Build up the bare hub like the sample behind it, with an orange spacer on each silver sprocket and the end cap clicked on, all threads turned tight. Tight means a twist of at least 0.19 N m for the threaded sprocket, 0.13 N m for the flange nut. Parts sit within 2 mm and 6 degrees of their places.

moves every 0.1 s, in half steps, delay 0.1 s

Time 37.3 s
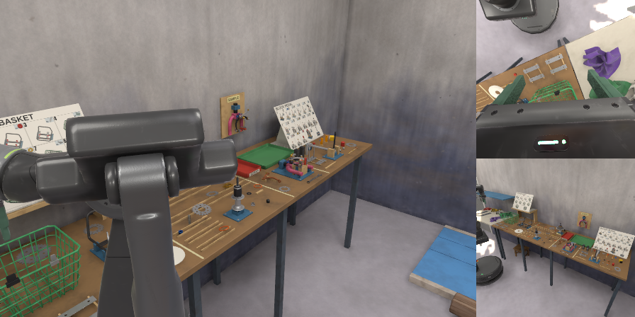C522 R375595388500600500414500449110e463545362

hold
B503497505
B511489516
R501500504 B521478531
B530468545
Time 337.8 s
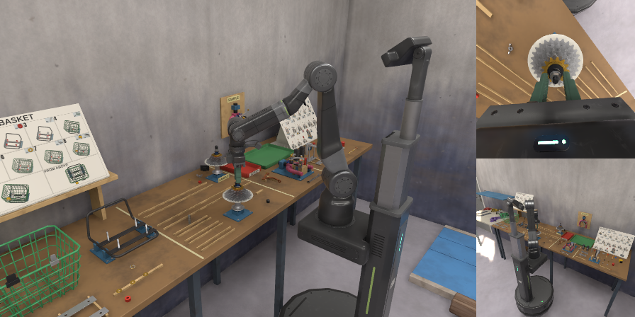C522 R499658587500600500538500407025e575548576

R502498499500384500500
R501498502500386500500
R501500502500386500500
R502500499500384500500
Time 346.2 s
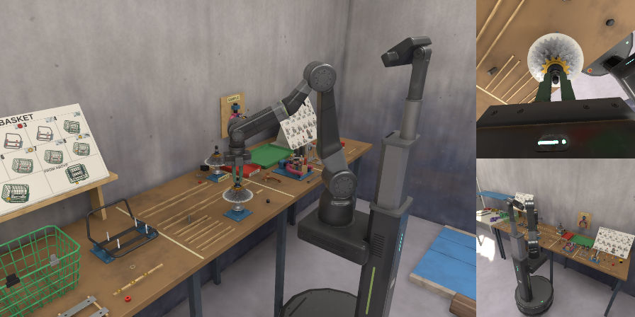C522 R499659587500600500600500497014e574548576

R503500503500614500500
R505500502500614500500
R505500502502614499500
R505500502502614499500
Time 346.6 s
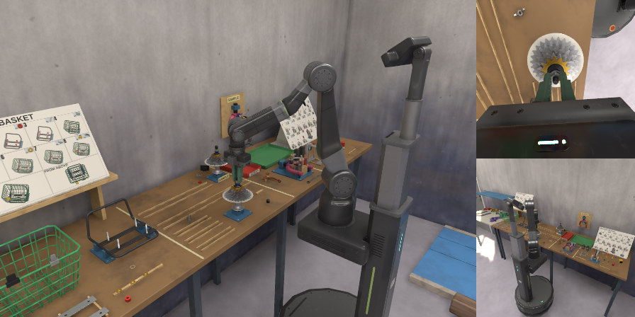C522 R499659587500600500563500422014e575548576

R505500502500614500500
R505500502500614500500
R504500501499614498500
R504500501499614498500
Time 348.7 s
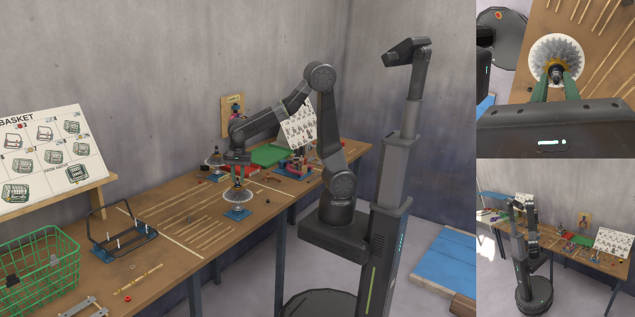C522 R499658587501600500402501521025e575548576

R517458513501494502500
R537480527500486500500
R564510547499466498500
R584536561500446500500
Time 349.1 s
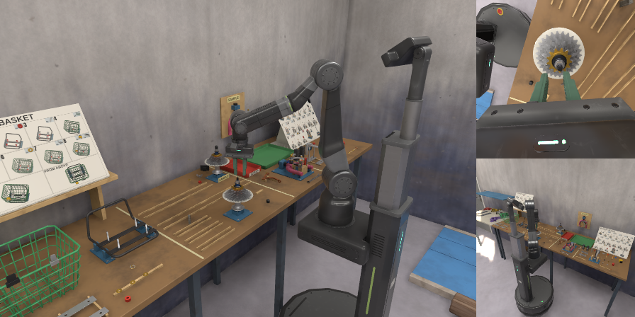C522 R505652592500600500401500512025e584546577

R591556565500434500500
R587570560500426500500
R579582555500424500500
R568588548500428500500
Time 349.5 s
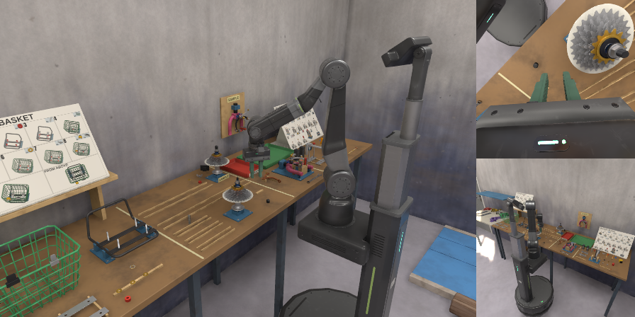C522 R523665605500600500408500462025e587545580

R553588534502440499500
R536582523502454499500
R522568513502470499500
R511552507500482500500
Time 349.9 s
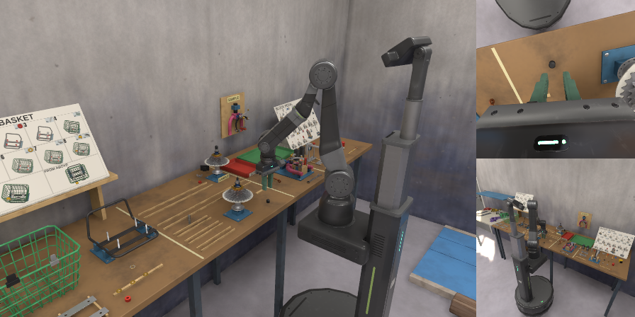C522 R534684612500600500430500428025e574548585

R505530502500492500500
hold
hold
hold
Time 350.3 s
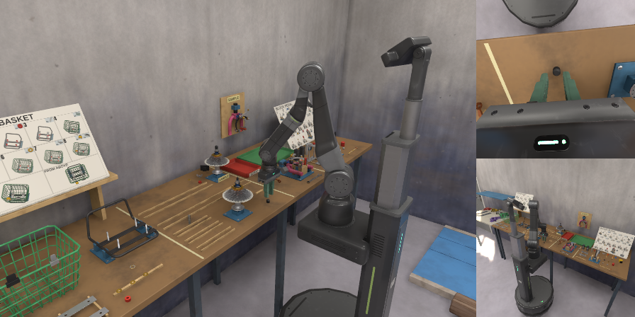C522 R535690613500600500435500424025e570550586

hold
hold
R499500498
hold
hold
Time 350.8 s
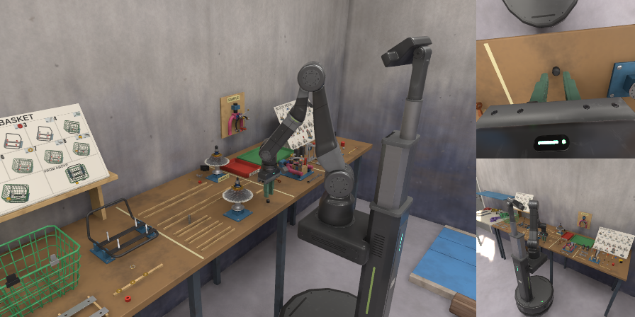C522 R534690612500600500434500425025e570550586

hold
R500514500
R499528503
R501532502
R502526499
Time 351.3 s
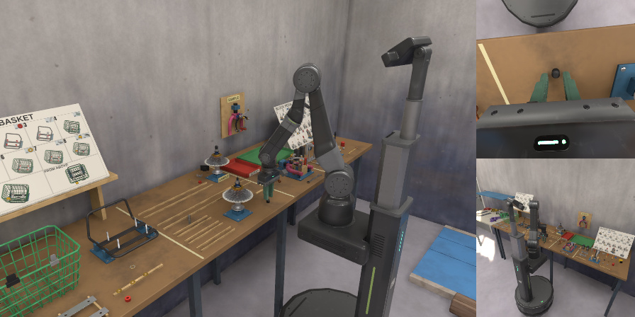C522 R534694613500600500434500425025e564552588

R502518499
R500512500
hold
hold
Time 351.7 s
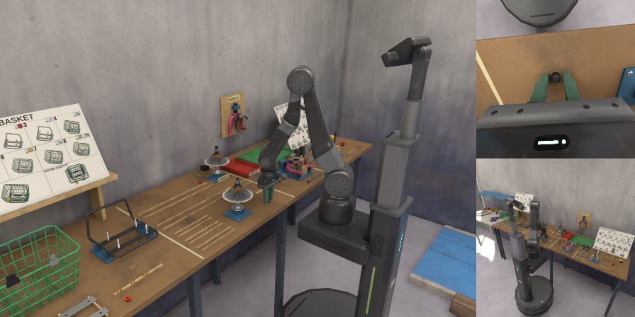C522 R534697613500600500434500425025e560553589

R502498499500500500482
hold
hold
hold
hold
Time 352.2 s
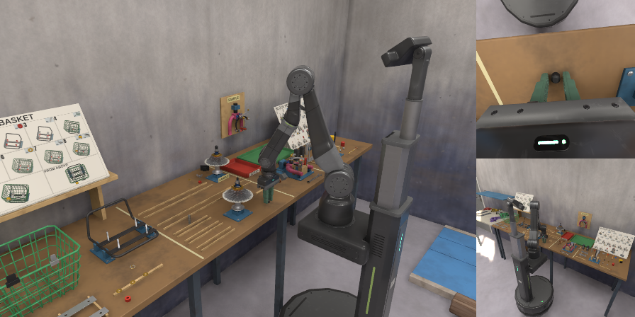C522 R534697613500600500434500425015e560553589

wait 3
R502494499
R502484499
R499464498
R494446496
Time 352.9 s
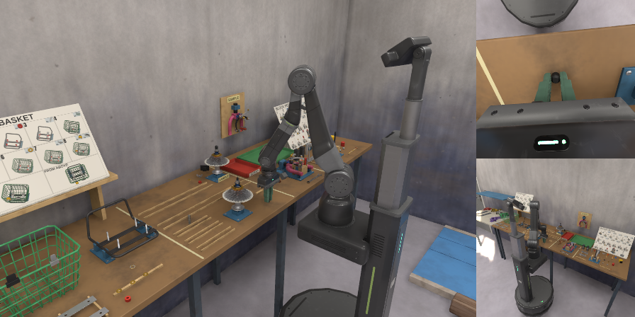C522 R534695613500600500434500425015e565551587

R483428487
R469414479
R454404466500502500500
R440400456
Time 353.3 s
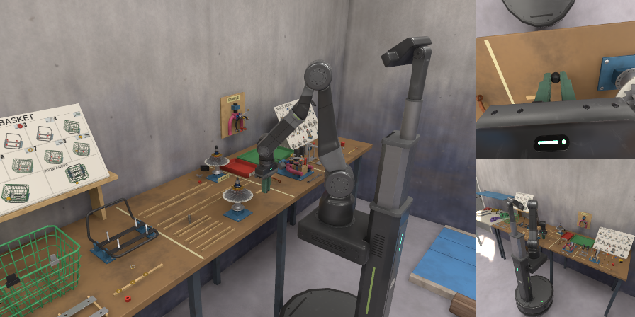C522 R529678609500600500434500425015e581546581

R429404449
R423412445497502499500
R423424445
R428438447500502500500
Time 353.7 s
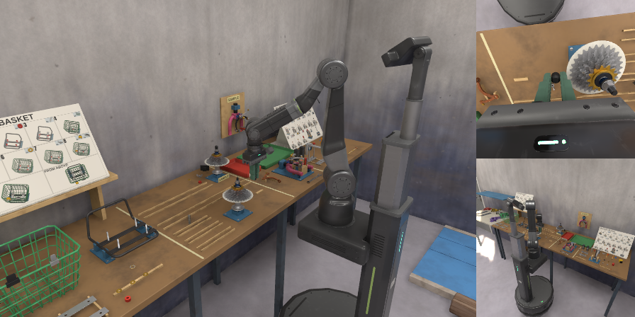C522 R513657598501600500433500426015e585546578

R436454453
R448472461
R466498476
R483516489
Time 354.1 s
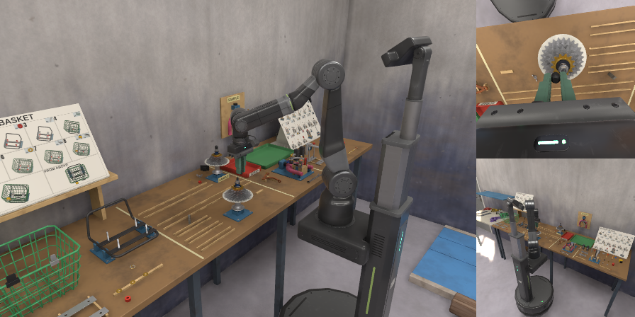C522 R500649588501600500433501426015e580547576

R497516497
hold
R503500501
hold
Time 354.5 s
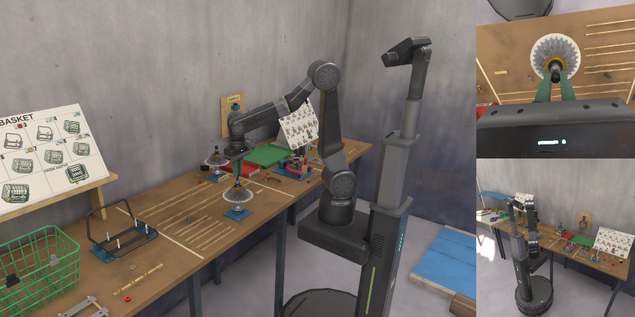C522 R499652587501600500433500426015e578547576

hold
hold
R503498501
hold
hold
R503500501
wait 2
R503500501
R501506502
R500510500498500501500
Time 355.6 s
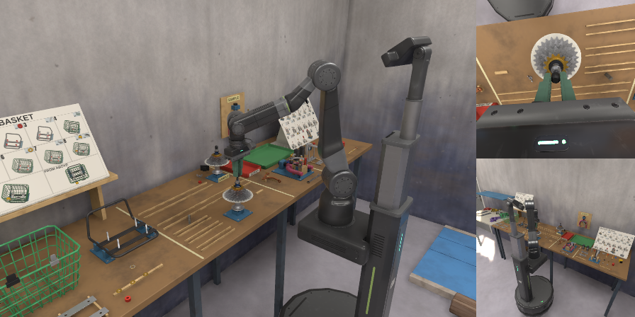C522 R499652587501600500433500426015e578547576

R500510500
R503510501
R503512501
R503510501
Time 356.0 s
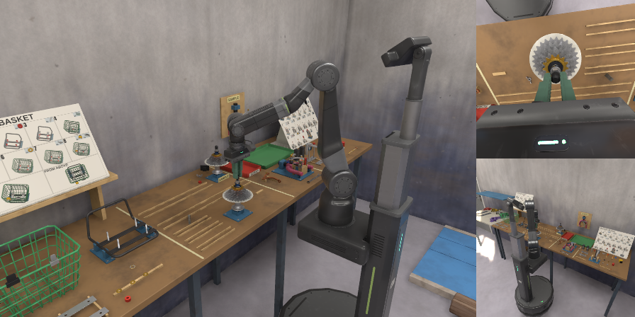C522 R499655587500600499432500426015e577547576

hold
R503500501
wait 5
R502504499
R502508499
R502512499
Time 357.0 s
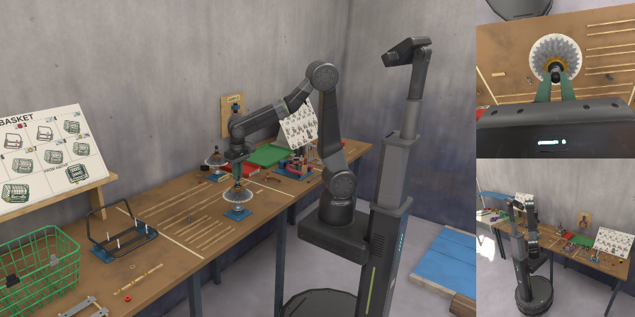C522 R499655587500600500433500426015e576547576

R502516499
hold
hold
hold
R503506501
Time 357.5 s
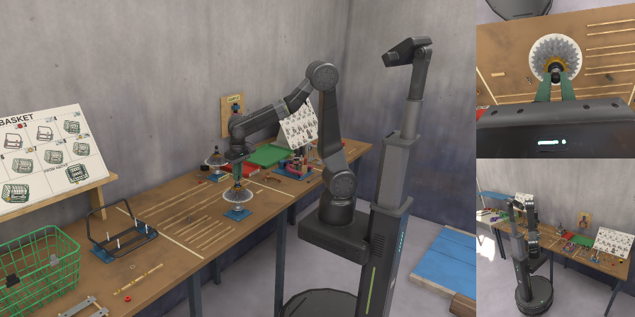C522 R499656587500600500433500426015e576547576

R503500501500502500510
R503500501500500500509
R503500501500500500500
hold
R501496502
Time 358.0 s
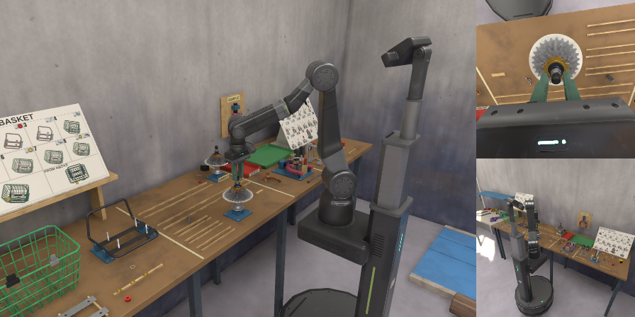C522 R499656587500600499432500427025e576547576

R500482500
R500470500
R502478499
hold
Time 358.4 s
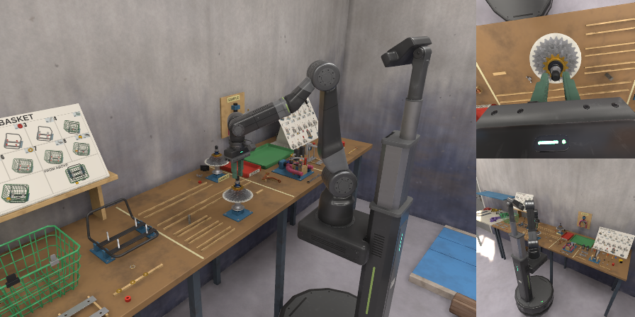C522 R499652587500600500432500427024e578547576

hold
R501500502500500500476
hold
hold
hold
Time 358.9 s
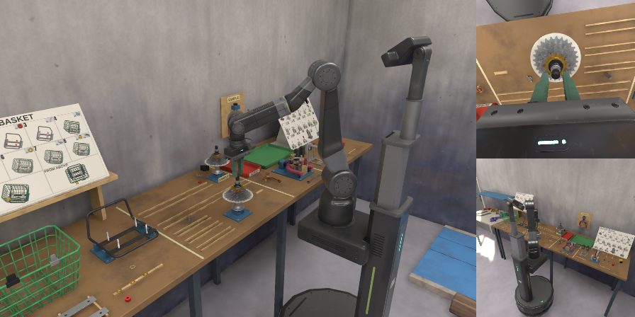C522 R499652587500600500432500427023e578547576

hold
hold
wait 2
R502502499
R502506499
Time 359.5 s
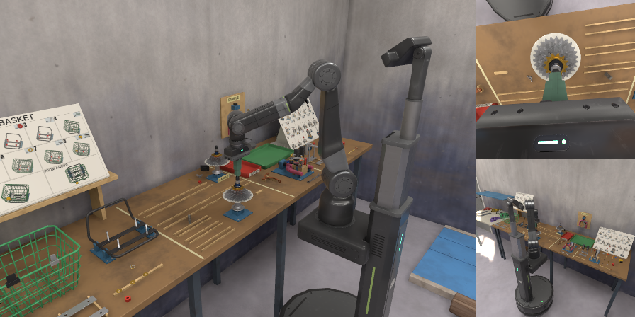C522 R499652587500600500432500427000e578547576

R503510501
R503510501
R503512501
R503516501
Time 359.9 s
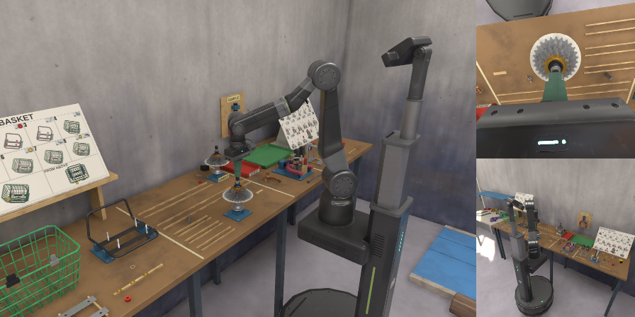C522 R499653587499600500432499427000e578547576

R503520501
R503524501
hold
hold
R501508502
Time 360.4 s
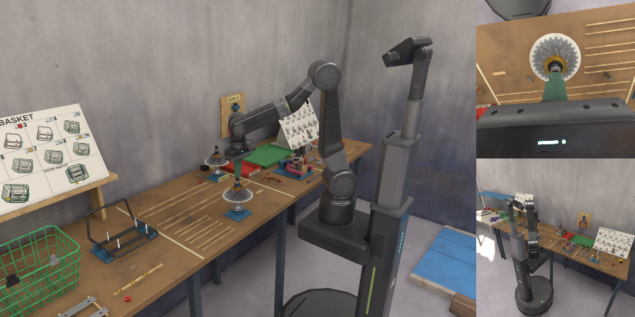C522 R499653587499600500432499427000e578547576

R501494502499500498525
R503492501
R503494501
hold
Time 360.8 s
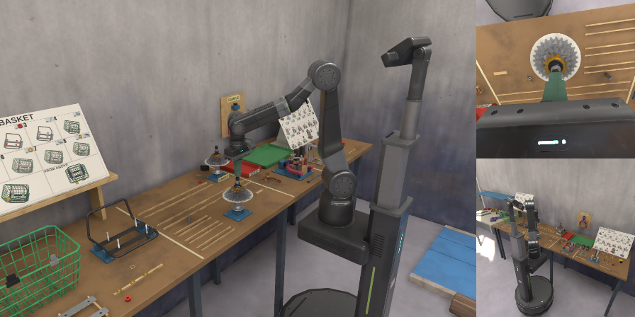C522 R499652587500600499432499427001e578547576

hold
hold
hold
R503506501
R503514501
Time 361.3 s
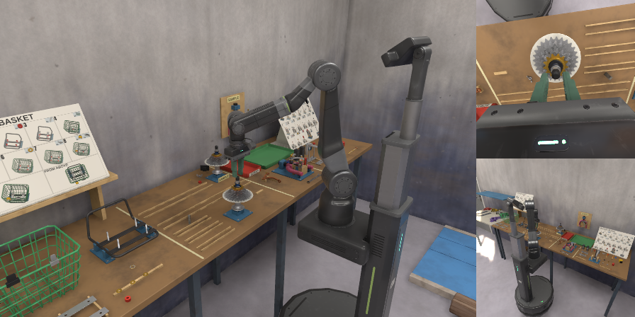C522 R499652587500600499432499427025e578547576

R500516500
R500514500
R503510501
hold
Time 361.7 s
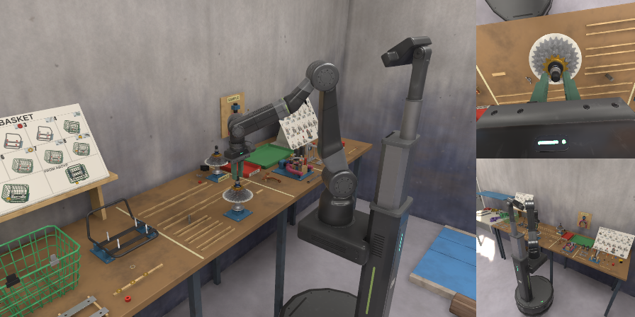C522 R499655587500600499432499427025e576547576

hold
R502498499500500500482
hold
hold
hold
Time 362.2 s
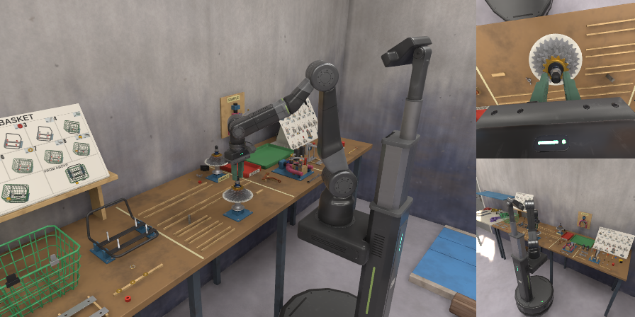C522 R499655587500600499432500427024e576547576

hold
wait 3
R501496502
R501494502
hold
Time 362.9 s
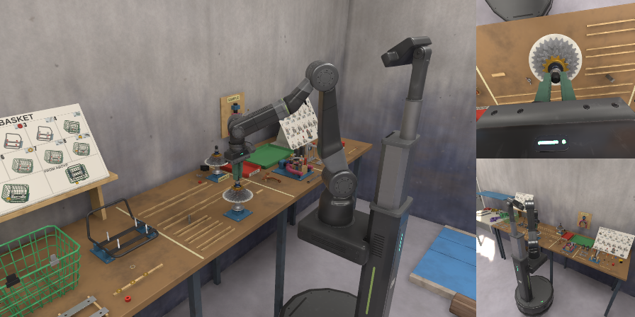C522 R499655587500600499432500426015e576547576

hold
hold
R503498501500500500500
hold
hold
hold
R503498501500500500510
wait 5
